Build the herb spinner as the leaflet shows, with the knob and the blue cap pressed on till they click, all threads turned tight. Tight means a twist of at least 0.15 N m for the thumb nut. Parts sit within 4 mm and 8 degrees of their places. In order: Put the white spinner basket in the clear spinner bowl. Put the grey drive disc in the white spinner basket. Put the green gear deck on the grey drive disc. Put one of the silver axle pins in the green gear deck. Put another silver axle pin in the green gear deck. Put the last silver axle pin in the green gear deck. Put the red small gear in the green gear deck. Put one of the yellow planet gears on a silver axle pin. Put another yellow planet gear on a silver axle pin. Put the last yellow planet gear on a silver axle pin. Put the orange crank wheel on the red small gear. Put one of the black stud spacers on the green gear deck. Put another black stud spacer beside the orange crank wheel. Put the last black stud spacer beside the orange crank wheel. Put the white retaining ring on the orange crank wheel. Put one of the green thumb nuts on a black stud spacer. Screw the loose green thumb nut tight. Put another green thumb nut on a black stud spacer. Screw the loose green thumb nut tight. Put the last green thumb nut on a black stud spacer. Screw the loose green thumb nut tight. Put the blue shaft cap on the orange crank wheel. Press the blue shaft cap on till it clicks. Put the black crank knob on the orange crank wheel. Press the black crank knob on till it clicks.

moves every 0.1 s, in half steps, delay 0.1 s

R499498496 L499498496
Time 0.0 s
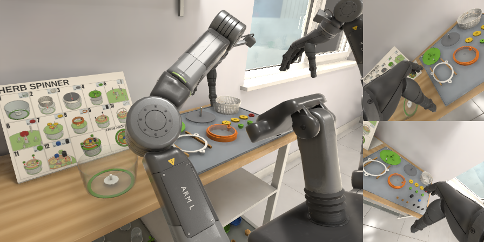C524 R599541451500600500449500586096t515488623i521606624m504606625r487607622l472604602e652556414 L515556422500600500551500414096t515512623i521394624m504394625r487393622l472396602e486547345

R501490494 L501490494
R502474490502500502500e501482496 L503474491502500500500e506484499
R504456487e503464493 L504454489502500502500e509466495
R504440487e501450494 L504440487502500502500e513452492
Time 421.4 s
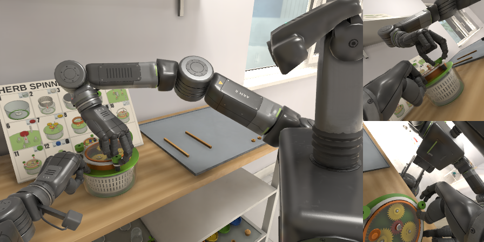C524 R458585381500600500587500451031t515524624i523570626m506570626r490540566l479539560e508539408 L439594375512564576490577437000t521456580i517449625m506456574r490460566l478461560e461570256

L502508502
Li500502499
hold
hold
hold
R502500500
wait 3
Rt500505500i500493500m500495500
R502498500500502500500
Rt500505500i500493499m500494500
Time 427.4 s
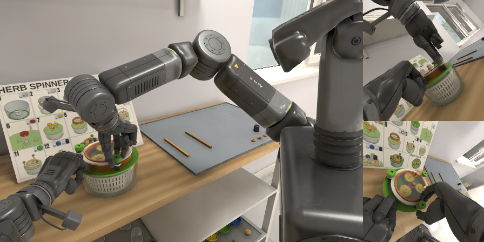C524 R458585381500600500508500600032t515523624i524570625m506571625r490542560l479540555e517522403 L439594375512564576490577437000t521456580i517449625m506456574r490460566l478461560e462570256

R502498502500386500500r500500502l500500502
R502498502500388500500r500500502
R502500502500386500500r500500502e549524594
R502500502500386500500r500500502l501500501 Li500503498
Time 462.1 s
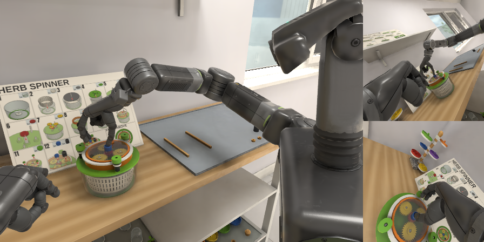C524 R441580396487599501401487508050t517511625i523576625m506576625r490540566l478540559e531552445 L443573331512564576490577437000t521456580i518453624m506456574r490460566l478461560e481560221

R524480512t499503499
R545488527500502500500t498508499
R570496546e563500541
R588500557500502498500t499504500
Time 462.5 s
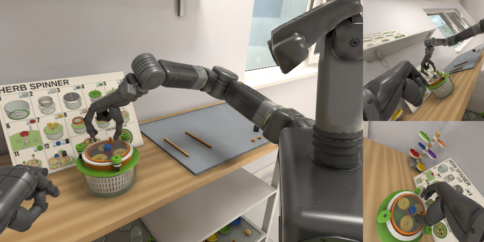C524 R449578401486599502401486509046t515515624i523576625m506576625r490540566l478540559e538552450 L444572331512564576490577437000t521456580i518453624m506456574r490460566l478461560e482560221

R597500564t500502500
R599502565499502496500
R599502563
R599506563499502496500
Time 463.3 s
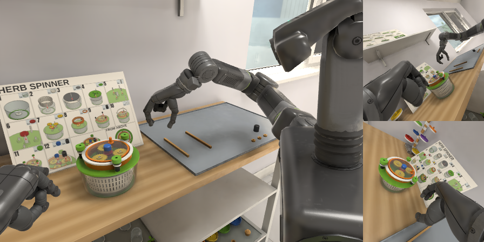C524 R488580426489599501401489511044t515517624i523576625m506576625r490540566l478540559e580562463 L444572332512564576490577437000t521456580i518453624m506456574r490460566l478461560e482559222

R597516562499502496500
R597518562499502496500
R597516562499502496500
R597518562e604538468
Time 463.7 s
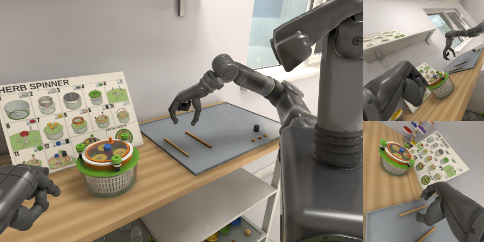C524 R505583437491600501401491512044t515517624i523576625m506576625r490540566l478540559e599567461 L444572332512564576490577437000t521456580i518453624m506456574r490460566l478461560e481559222

R597518562501502496500e599544462
R594518560
R595516562499502496500
R597518562
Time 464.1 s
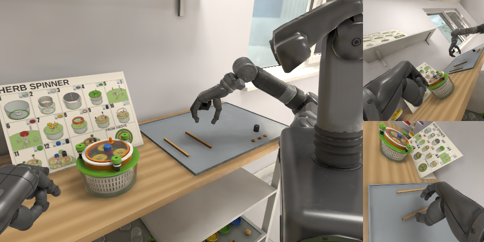C524 R525587450492600501401492513044t515517624i523576625m506576625r490540566l478540559e619576453 L444572332512564576490577437000t521456580i518453624m506456574r490460566l478461560e481560222

R597518562499502496500e567534447
R594518560499502496500e553534451
R595518562e546530454
R594516560501500496500e538524458
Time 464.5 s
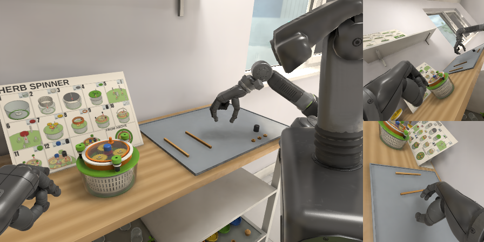C524 R545591462495600500401495515044t515517624i523576625m506576625r490540566l478540559e633583442 L444572332512564576490577437000t521456580i518453624m506456574r490460566l478461560e481560222

R595516562501502496500e534518460
R594516560499502496500e525516468
R597518562499502496500e522514470
R595518562499502496500e517510477
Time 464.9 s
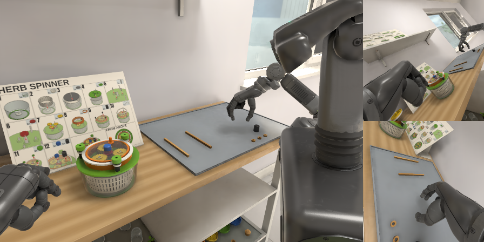C524 R564595475497600500401497515044t515517624i523576625m506576625r490540566l478540559e640587434 L444572332512564576490577437000t521456580i518453624m506456574r490460566l478461560e481560222

R590518559501502496500e512504484
R583520554e508502489
R561520539e505506491
R538522524
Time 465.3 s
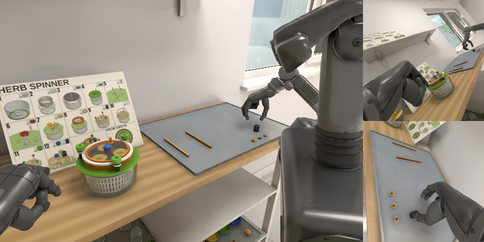C524 R583600487498600500401498516044t515517624i523576625m506576625r490540566l478540559e643589429 L444572332512564576489577437000t521456580i518453624m506456574r490460566l478461560e481560222

R518522511500502498500
R507520505
R500518502
R498516500
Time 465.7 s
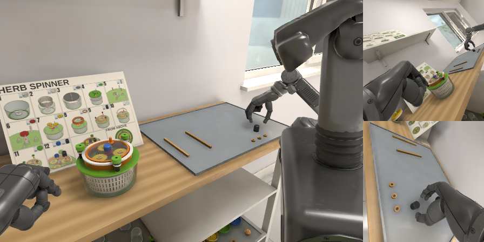C524 R586604489499600500401499517044t515517624i523576625m506576625r490540566l478540559e644590428 L444572332512564576490577436000t521456580i518453624m506456574r490460566l478461560e481560222

hold
R500502498
hold
hold
hold
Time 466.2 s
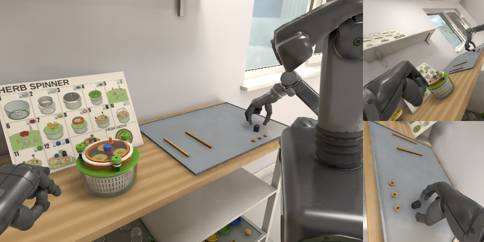C524 R586606489499600500402499517044t515517624i523576625m506576625r490540566l478540559e644591428 L444572332512564576489577436000t521456580i518453624m506456574r490460566l478461560e481560222

hold
R498498498
R495498497
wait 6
R497504496t500504500i500495500m500496500
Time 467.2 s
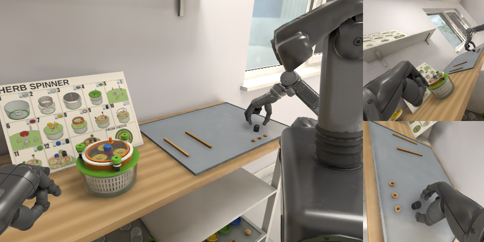C524 R585606489499600500402499517044t515517624i523576625m506576625r490540566l478540559e644591428 L444572332512564576489577436000t521456580i518453624m506456574r490460566l478461560e481560222

R495510495
R495514493t500504500i500496500m500496500
R495516493t500504500i500496500m500496500
R497516494i500496500m500496500
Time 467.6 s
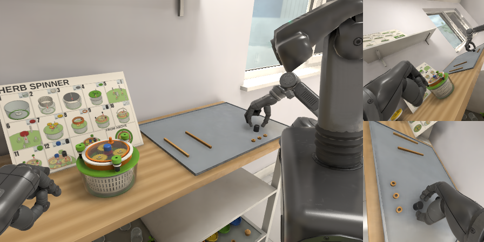C524 R585609487499600500402499517034t515522624i523570625m506571625r490540566l478540559e645592426 L444572332512564576490577436000t521456580i518453624m506456574r490460566l478461560e481560222

R500512498t500503500i500496500m500496500
Rt500503500i500496500m500496500
Rt500504500i500496500m500496500
R498498498t500504500i500495500m500496500
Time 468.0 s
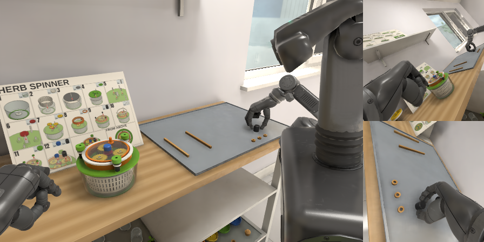C524 R585610487499600500401499517025t515525624i523565625m506566625r490540566l478540559e645592426 L444572332512564576489577436000t521456580i518453624m506456574r490460566l478461560e481560222

Rt500504500i500495500m500496500
Rt500504500i500495500m500496500
R500496498t500499500i501500500m500496500
R500486498m500496500
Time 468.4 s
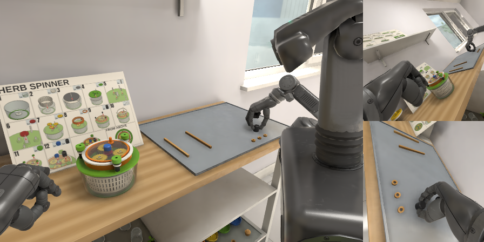C524 R585610487499600500402499517019t515527625i524562626m506561625r490540566l478540559e645592426 L444572332512564576489577437000t521456580i518453624m506456574r490460566l478461560e481560222

R498472498i500501499m500496500
R491462495t500507499i499496499m500499499
R485460492t501514497i499493498m500498498r500500497l501500498
R469462483500498500500t500512497i499495499
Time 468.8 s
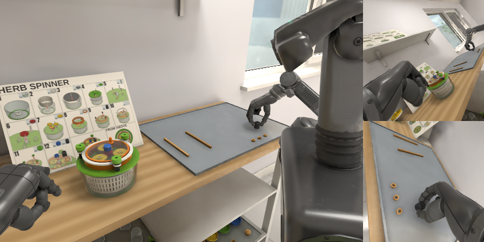C524 R584605487499600500402499517018t515527624i524561625m506560625r490540566l478540559e645591427 L444572332512564576489577436000t521456580i518453624m506456574r490460566l478461560e481560222

R453468471t501511497i499494498m500496498r500500497l501500497e490494516
R429472458t501513497i499493498m500494498r500500497e485494521
R409474447500498500500i499492498r500500497l500500498e484490525
R400474441r500500497l500500498e480486529
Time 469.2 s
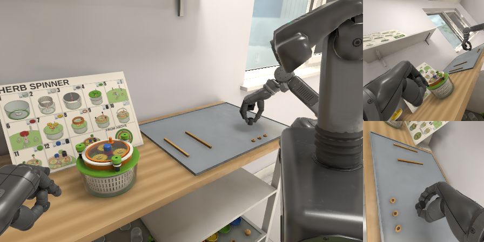C524 R573599481499600500401499516016t515529624i524561625m506560625r490540562l479540556e643589430 L444572332512564576489577436000t521456580i518453624m506456574r490460566l478461560e481560222

R397476439500498500500r500500497l500500498e473482537
R398476441500498500500t502516495i498492497m500493497l500501498e466478544
R398476441t502514496m500494497r500501497l500501498e459474549
R400474441l500501498e451472552
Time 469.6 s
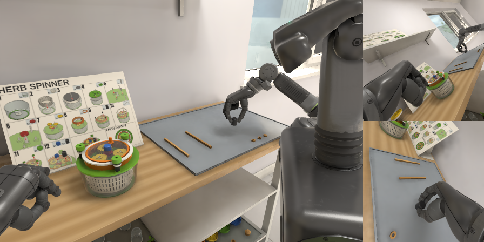C524 R552594469500600500401500515016t515529624i524560625m506560625r490540559l479540553e638585437 L444572332512564576490577436000t521456580i518453624m506456574r490460566l478461560e481560222

R400476441500498500500e444468553
R400476441r499501499l500501499e434462555
R400476441500498500500e424464556
R397474439500498502500
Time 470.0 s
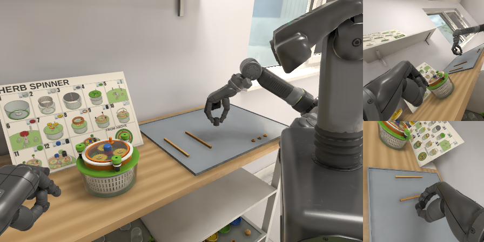C524 R529589456500600500401500514016t515529624i524560625m506560625r490542556l478542551e622576451 L444572332512564576490577436000t521456580i518453624m506456574r490460566l478461560e481560222

R400474441500498502500r500502499
R400476441
R400476441
R400474441500498502500
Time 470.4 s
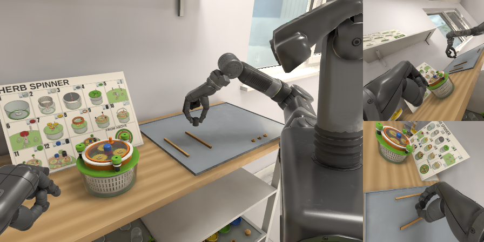C524 R508585444500600501401500513016t515529624i524560625m506560625r490543556l478542551e601568461 L444573332512564576490577436000t521456580i518453624m506456574r490460566l478461560e481560222

R400474441
R402476440500498500500e382460510
R401476438500498500500e385458500
R402476440500498502500e389462491
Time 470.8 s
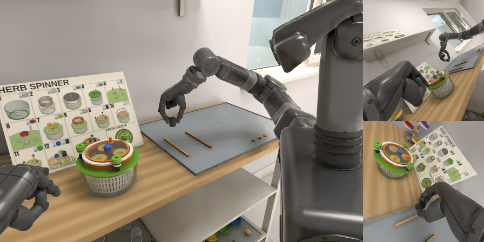C524 R487580432500600500401500511016t515529624i524560625m506560625r490543556l478542551e577560463 L444572332512564576490577436000t521456580i518453624m506456574r490460566l478461560e481559222

R402478440500498502500t501517495i498491497e388466481
R400480441t502519494i498490497m499493497e388468473
R402484440500498502500t502516495i498491497e395470466
R402488440500498502500t502518495i498490497
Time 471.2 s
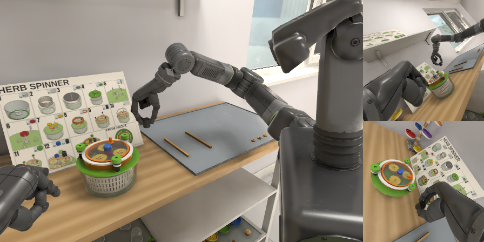C524 R467576420500600500400500510016t515529624i524561625m506560625r490543556l478542551e555553458 L443573332512564576490577436000t521456580i518453624m506456574r490460566l478461560e481560222

R402492440t502519494i498489496m500492497
R413496449500498502500
R428498457
R455498473
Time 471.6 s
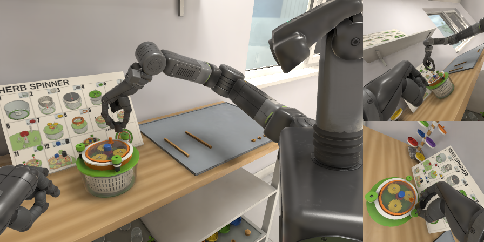C524 R448576410500600501400500508016t515529624i523561625m506560625r490543556l478542551e537551449 L443573331512564576490577437000t521456580i518453624m506456574r490460566l478461560e482560221

R480498487
R493498497t501513497i499492498m500495498
hold
R502500502i499492497
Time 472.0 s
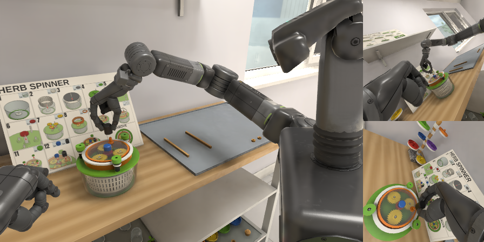C524 R445576408499600501400499508016t515529624i524561626m506560625r490543556l478542551e534550447 L444573331512564576490577437000t521456580i518453624m506456574r490460566l478461560e482560221

hold
hold
hold
hold
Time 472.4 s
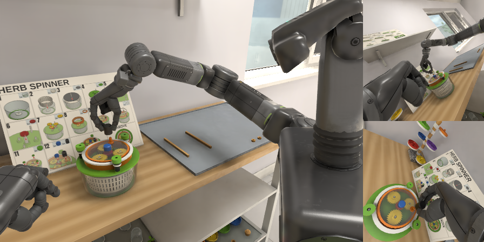C524 R445576408499600501400499508016t515529625i524560625m506560625r490543556l478542551e534551447 L444573331512564576490577437000t521456580i518453624m506456574r490460566l478461560e482560221

R506496501
hold
hold
R504498501
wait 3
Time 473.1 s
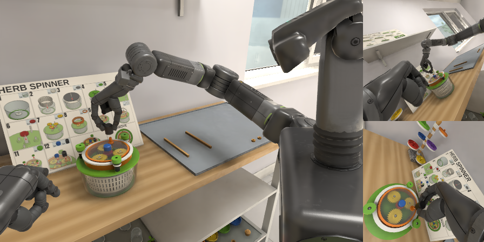C524 R446576408499600501400499508016t515529625i524560625m506560625r490543556l478542551e534551447 L444573331512564576490577437000t521456580i518453624m506456574r490460566l478461560e482560221

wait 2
R502500500
R503502495
R505504493
R507506493
R505506495
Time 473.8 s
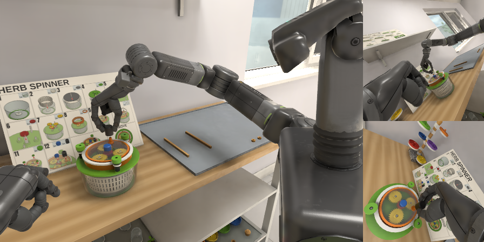C524 R446577407499600501400499508016t515529625i524560625m506560625r490543556l478542551e534551447 L444573331512564576490577437000t521456580i518453624m506456574r490460566l478461560e482560221

R504508497
R504508497
R504510499
R502508500
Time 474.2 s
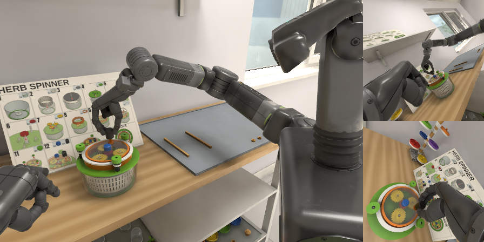C524 R446579406499600501400499508016t515529625i524560625m506560625r490543556l478542551e534552448 L444573331512564576490577437000t521456580i518453624m506456574r490460566l478461560e482560221

R502508502
R502508502
R502510502
R502510500
